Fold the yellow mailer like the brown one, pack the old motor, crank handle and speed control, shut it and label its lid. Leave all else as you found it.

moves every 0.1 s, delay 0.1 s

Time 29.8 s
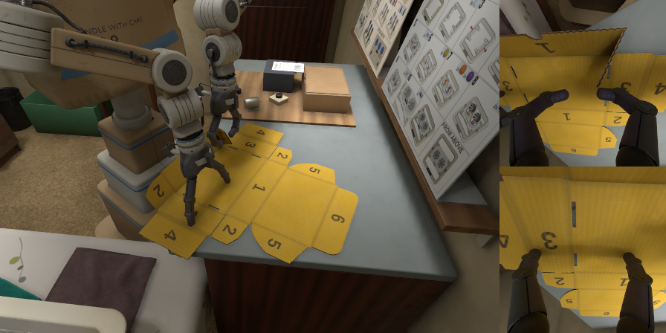C542 R476631364517598492548499588126t500425646i500574647e418538357 L485618405500599487547511588039t500528630i500472631e500531462

L542503511498499495500
L543514508498499496500
L543519506498500496500
L543519506498500495500
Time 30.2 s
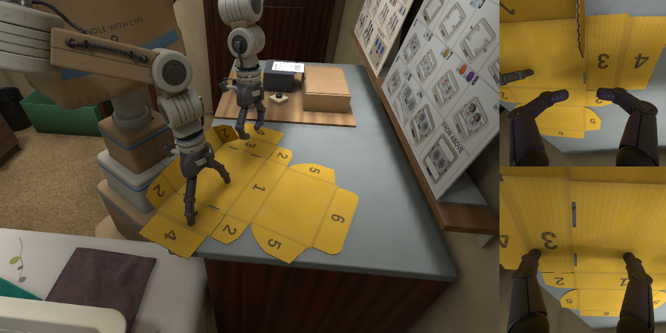C542 R476631364517598492548499588126t500425646i500574647e418538357 L503618409507599484547511588039t500528630i500472631e506530470

L542519506498499496500
L539517505498499496500
L524510504
Ri500476506 L507502501499500498500
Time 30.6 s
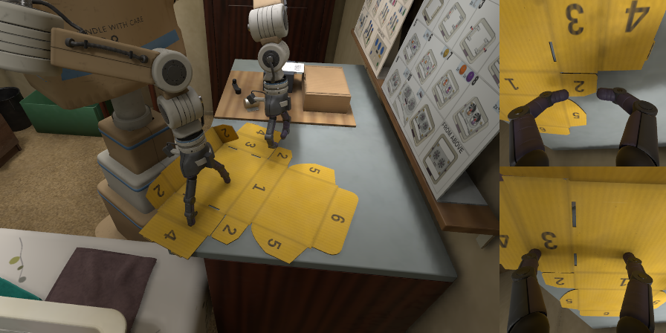C542 R476631364517598492548499588126t500425646i500574647e418538357 L522627412512598482547510588039t500528630i500472631e509536473

L500499500
hold
L498500500
L498509500501500500500
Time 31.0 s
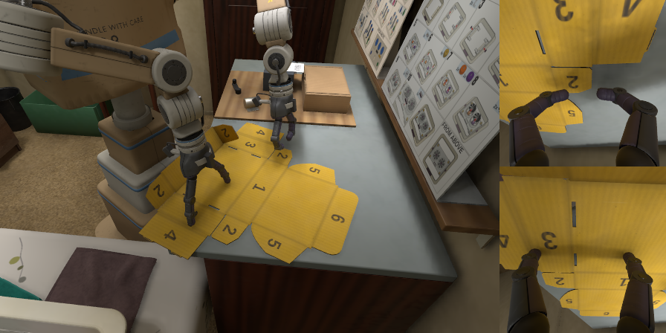C542 R476631364517598492548499588126t500425646i500574647e418538357 L525628412514597481547510588039t500528630i500472631e510537474

L498518500502500499500
L499515499
L498507499
L497501498
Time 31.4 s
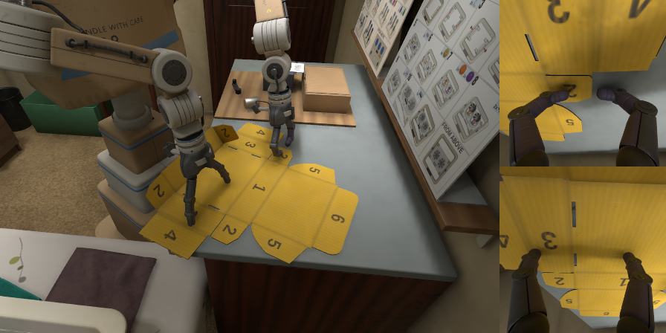C542 R476631364517598492548499588126t500425646i500574647e418538357 L524634412515597483547508588039t500528630i500472631e509541472

L497499497
L497498496
Ri500477506 L496498495
L497497496499500501500
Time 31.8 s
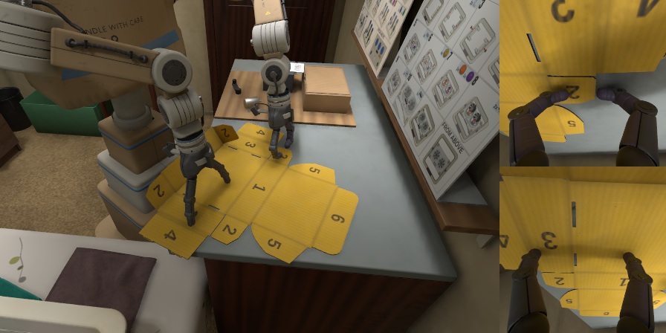C542 R476631364517598492548499588126t500425646i500574647e418538357 L524634410515597483547508588039t500528630i500472631e508541471

L498495498498500501500
L498492499496500502500
L498488498494500503500
L497485497493500504500t500498499
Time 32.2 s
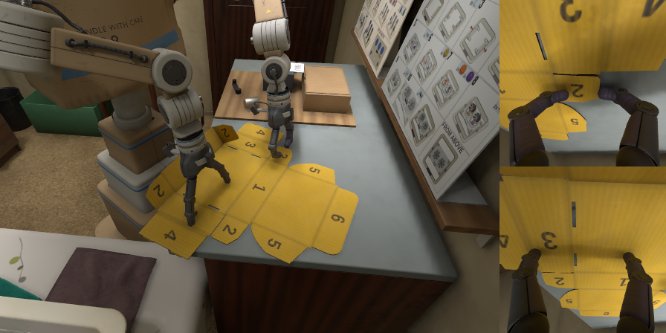C542 R476631364517598492548499588126t500425646i500574647e418538357 L523632409513597480547512588041t500530631i500472631e509541472

L497484496492500504500t500497499
L496483495491500505500t500496498
L495482493490500505500t500495498
L494483491490500505500
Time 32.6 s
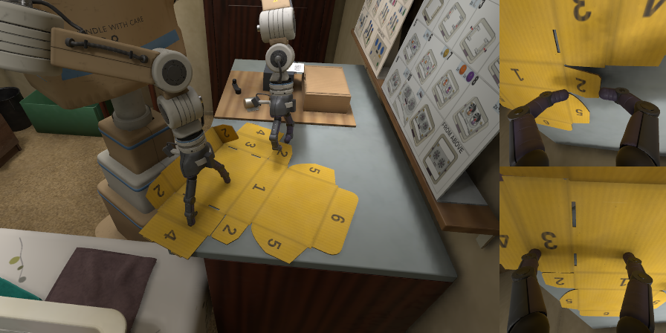C542 R476631364517598492548499588126t500425646i500574647e418538357 L522626408507595469545525586042t500531631i500472631e513539480

L493485489491500505500t500495499
Ri500478506 L491488486t500495500
L490492484498501501500
L487495479
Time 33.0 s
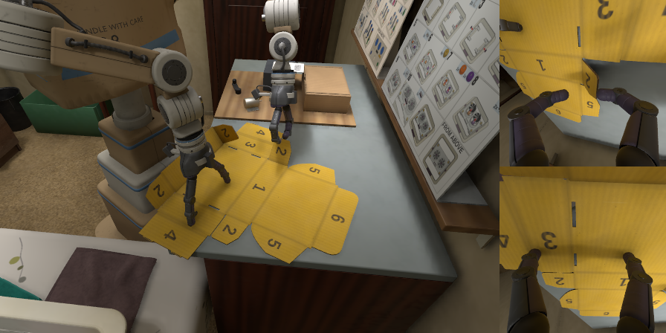C542 R476631364517598492548499588126t500425646i500573647e418538357 L520620404502591458543537582038t500527628i500472631e515538484

L485500476500500500500t500501503
L483506474502500499500t500504504
L483511472503500498500t500506505
L484514471504500497500t500504503
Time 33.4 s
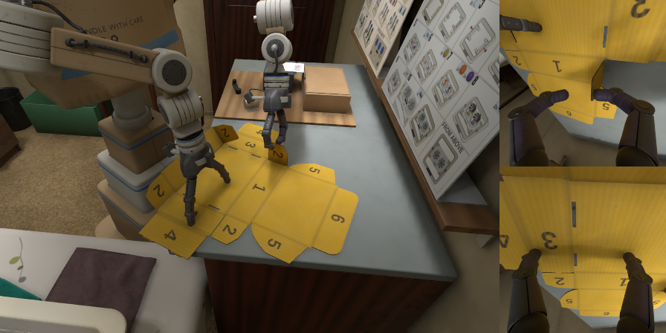C542 R476631364516598491548500588126t500425646i500574647e418538357 L515619394502591459544536582036t500525629i500472631e510538475

L485518475506500497500t500503502
L488523481507500496500t500502501
L491524486507499495500t500501500
Rt500503501 L495515493t500500499
